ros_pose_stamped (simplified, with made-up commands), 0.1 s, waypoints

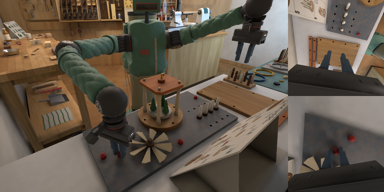R 1006 -329 844, 0 0 -100, -63 -78 0, 20. L 816 252 1069, 0 0 -100, -93 -35 0, 31. Camera 1395 -320 1287, -85 18 -50, 22 98 -2
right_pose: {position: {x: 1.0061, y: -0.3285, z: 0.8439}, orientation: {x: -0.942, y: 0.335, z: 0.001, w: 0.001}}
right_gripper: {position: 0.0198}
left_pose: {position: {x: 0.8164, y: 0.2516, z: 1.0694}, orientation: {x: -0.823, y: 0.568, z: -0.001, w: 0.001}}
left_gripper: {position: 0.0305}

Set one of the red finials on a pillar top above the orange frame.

right_pose: {position: {x: 0.9841, y: -0.2930, z: 0.8944}, orientation: {x: -0.944, y: 0.329, z: -0.001, w: 0.000}}
right_gripper: {position: 0.0002}
left_pose: {position: {x: 0.8158, y: 0.2522, z: 1.0698}, orientation: {x: -0.824, y: 0.567, z: 0.002, w: 0.001}}
